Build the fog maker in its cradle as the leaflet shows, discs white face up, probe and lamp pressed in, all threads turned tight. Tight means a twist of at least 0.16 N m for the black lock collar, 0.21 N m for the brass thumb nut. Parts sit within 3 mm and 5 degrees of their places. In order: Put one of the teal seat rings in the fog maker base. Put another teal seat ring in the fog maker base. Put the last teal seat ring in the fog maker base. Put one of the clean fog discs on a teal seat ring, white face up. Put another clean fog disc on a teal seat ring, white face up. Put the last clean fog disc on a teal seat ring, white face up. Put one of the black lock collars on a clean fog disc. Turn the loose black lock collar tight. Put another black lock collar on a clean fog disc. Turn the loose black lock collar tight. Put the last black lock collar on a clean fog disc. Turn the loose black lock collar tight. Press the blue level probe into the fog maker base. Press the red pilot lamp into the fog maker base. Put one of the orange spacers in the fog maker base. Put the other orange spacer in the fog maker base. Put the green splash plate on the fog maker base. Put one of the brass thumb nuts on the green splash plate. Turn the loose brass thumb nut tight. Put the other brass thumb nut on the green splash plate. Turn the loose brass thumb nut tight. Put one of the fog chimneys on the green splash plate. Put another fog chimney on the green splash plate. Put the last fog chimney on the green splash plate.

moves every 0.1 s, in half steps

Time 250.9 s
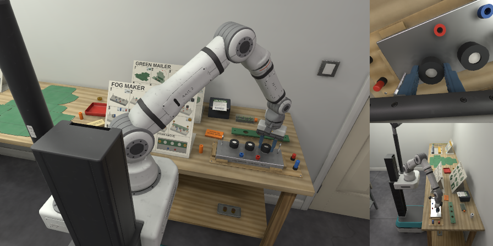C535 R596670450501600501416500555041e536546420

R499500496500572500500
R499500496500542500500
hold
hold
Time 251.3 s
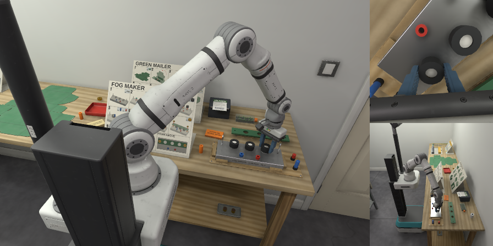C535 R596670450501600500440500580041e536546420

hold
R499500496499500502510
R499500496499500502507
hold
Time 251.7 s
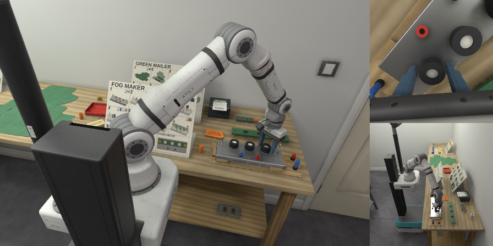C535 R596670450500600500440500580051e536546420

R500500500
R500500500500476500500
R500500500500434500500
R500500500502400499500
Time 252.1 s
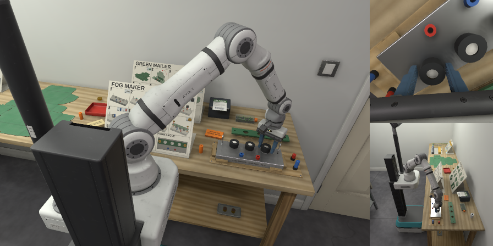C535 R596670450500600500426500567048e536546420

R500500500502386499500
R500500500500386500500
R500498500500386500500
R500498500500386500500
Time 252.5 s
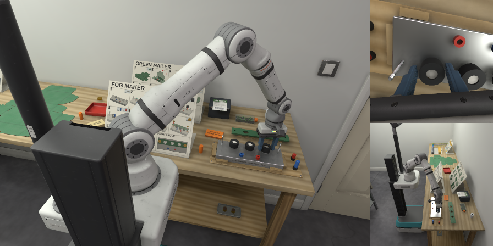C535 R596670450501600500400501495048e536546420

R500500500500386500500
R500500500500386500500
R500500500501386502500
R500500500501388502500
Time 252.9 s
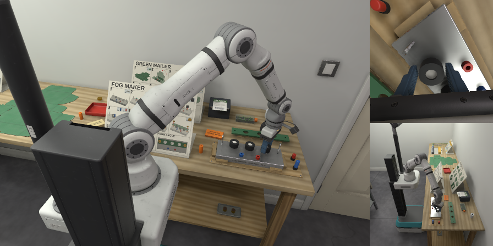C535 R596670450500600501441501419048e536546420

R500500500500388500500
R498500501500386500500
R498498501500386500500
R500500500500386500500
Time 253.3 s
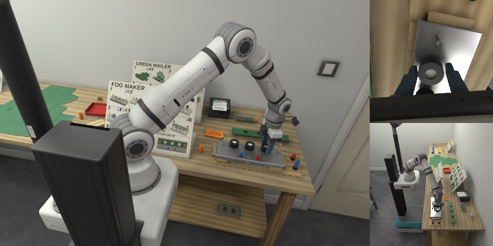C535 R595670450500600500506500400048e536546420

R502500499500386500500
R500500500500386500500
R500498500500386500500
R500498500500386500500
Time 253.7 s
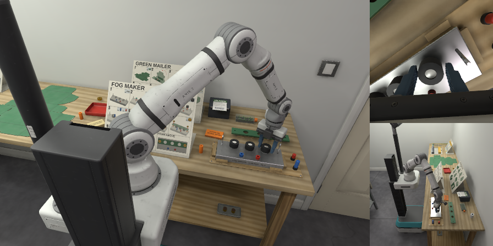C535 R596670450500600501582500442048e536546420

R500500500500386500500
R500500500500386500500
R499500498500386500500
R499500498500388500500
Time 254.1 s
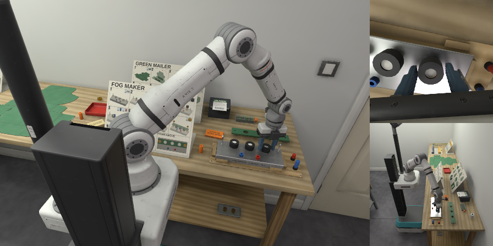C535 R596670450500600500598500517048e536546420

R500500500500388500500
R500500500500402500500
R500498500500432500500
R500498500500462500500
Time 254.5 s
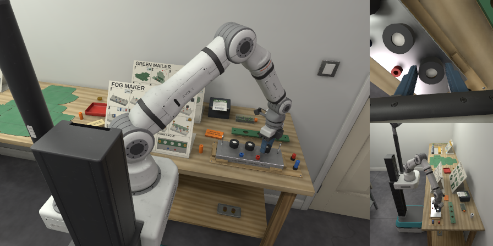C535 R596670450500600500572500569048e536546420

R500500500
hold
hold
R500498500500500500460
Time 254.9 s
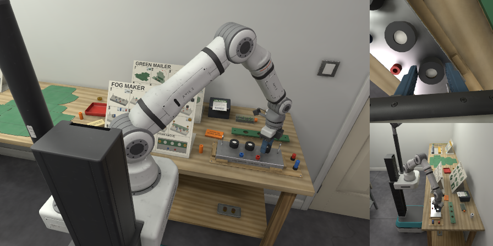C535 R596670450500600500570500572048e536546420

R500498500500500500460
R500500500500500500460
R500500500500500500460
R500500500500500500490
R500500500500500500490
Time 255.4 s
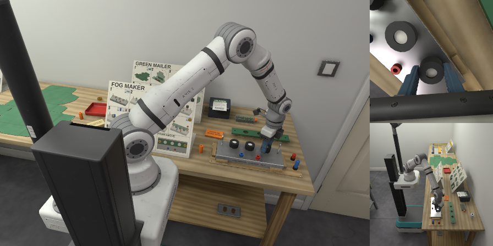C535 R596670450500600500570500572041e536546420

R500500500500524500490
R500500500500564500500
R500500500500598500500
R500500500500610500500
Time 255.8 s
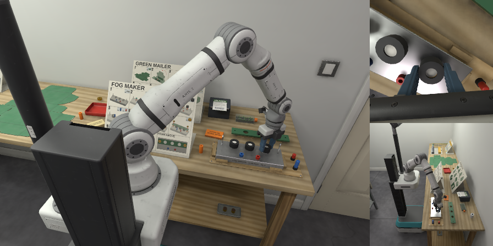C535 R595670450500600500595500532041e536546420

R500500500500612500500
R500500500499610498500
R502500499499610498500
R502500499500612500500
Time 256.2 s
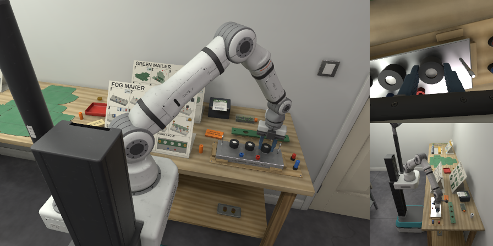C535 R595670450500600501591500458041e536546420

R502500499500612500500
R502500499499612498500
R502500499499612498500
R504500499498612501500
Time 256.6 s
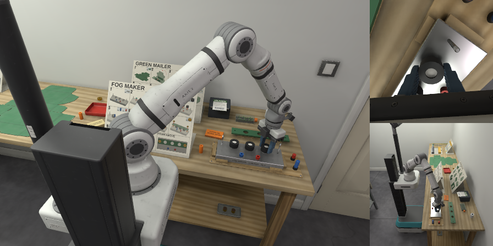C535 R595670450500600501535501406041e536546420

R504500499498610501500
R504500499498610499500
R504500499498612499500
R503500497498612499500
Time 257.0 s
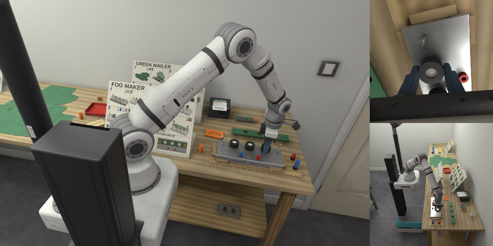C535 R595670450500600501459501409041e536546420

R503500497498612499500
R503500497498610499500
R503500497498610501500
R503500497498612501500
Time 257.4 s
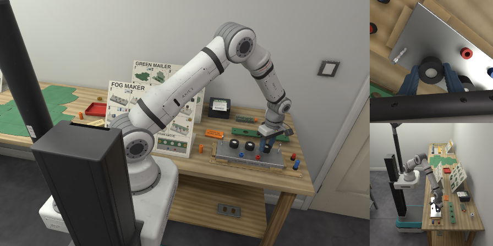C535 R595670451500600501411501454041e536546420

R503500495498612501500
R501500496498612501500
R501500496500610500500
R501500496500610500500
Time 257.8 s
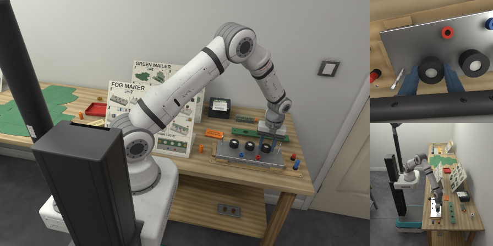C535 R596670451501600501407500538041e536546420

R501500496498602501500
R501500496498584501500
R499500496500556500500
R499500496500528500500
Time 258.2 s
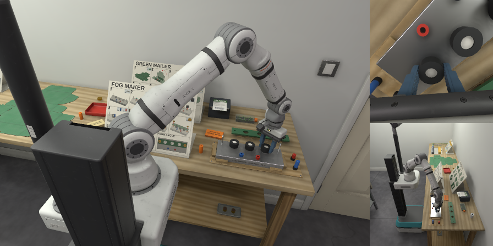C535 R596670450500600501436500577041e536546420

hold
hold
R499500496500498500510
R499500496500498500508
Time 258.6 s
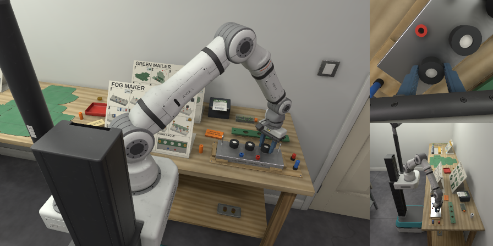C535 R596670450500600501440500580042e536546420

hold
R500500500
R501500502498492501500
R500500500500456500500
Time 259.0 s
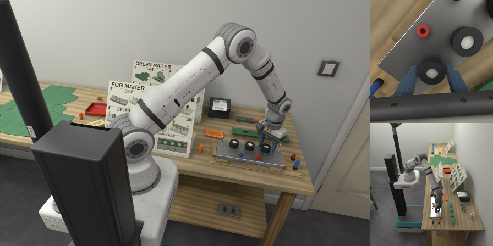C535 R596670450500600500436500577049e536546420

R500500500500416500500
R499500498500392500500
R500500500500388500500
R500500500500386500500
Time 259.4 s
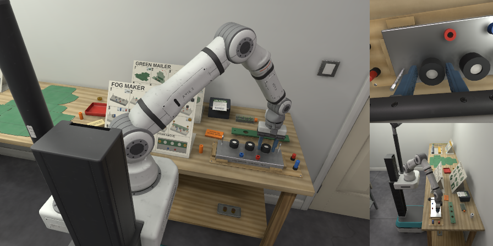C535 R596670450501600500403501524049e536546420

R500498500500386500500
R500498500501386502500
R500500500501388502500
R500500500500388500500
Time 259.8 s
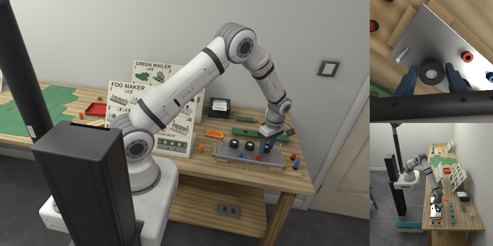C535 R596670450500600500420500440049e537546420

R500500500500386500500
R498498501500386500500
R500500500500388500500
R500500500500388500500
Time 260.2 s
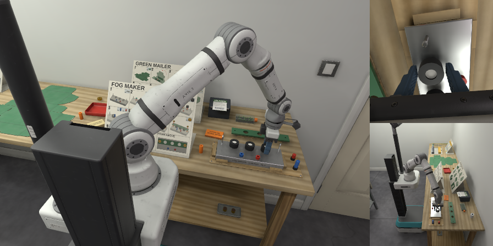C535 R596670450501600500485501401049e536546420

R500500500500386500500
R500500500500386500500
R500500500500386500500
R499500498500388500500
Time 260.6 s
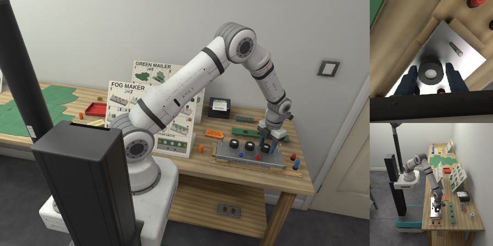C535 R596670450501600501560500420049e536546420

R500500500498388501500
R500498500498386501500
R500498500500386500500
R499500498501386502500
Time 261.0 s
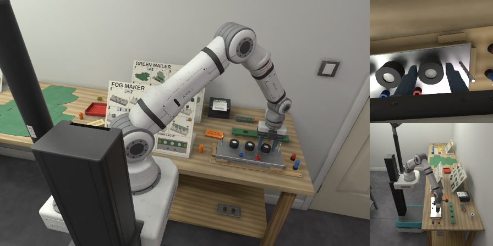C535 R596670450501600500599500486049e536546420

R499500498500388500500
R500500500500388500500
R501498502500392500500
R500500500500416500500
